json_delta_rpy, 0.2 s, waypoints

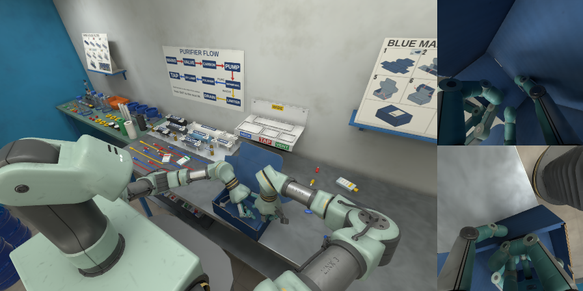R 478 -103 65, 6 -1 -100, -51 86 -3, 20, tips 0 -14 138, -17 -11 95, -17 10 149. L 486 -47 32, -12 -74 -67, 21 64 -74, 22, tips 0 18 153, 17 -9 109, -17 -9 108. Base. Camera 22 -254 784, 63 50 -59, 57 -82 -8

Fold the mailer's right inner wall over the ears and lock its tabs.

{"right": {"position": {"x": 0.0, "y": -0.3, "z": -0.8}, "rotation": {"roll": 0.2, "pitch": 0.2, "yaw": 0.4}, "grip": 0.04, "thumb": {"thumb_x": 0.0, "thumb_y": 9.0, "thumb_z": -5.0}, "index": {"index_x": -0.2, "index_y": 0.3, "index_z": 0.2}, "middle": {"middle_x": 11.1, "middle_y": -6.5, "middle_z": -5.0}}, "left": {"position": {"x": -3.0, "y": -37.2, "z": -7.2}, "rotation": {"roll": -6.5, "pitch": 0.5, "yaw": 0.9}, "grip": 0.16, "thumb": {"thumb_x": 0.0, "thumb_y": 0.2, "thumb_z": 0.6}, "index": {"index_x": 0.1, "index_y": 0.0, "index_z": 0.1}, "middle": {"middle_x": 0.3, "middle_y": 0.0, "middle_z": 0.2}}, "base": {"forward": -0.1, "left": 0.0, "turn_left": 0.0}}
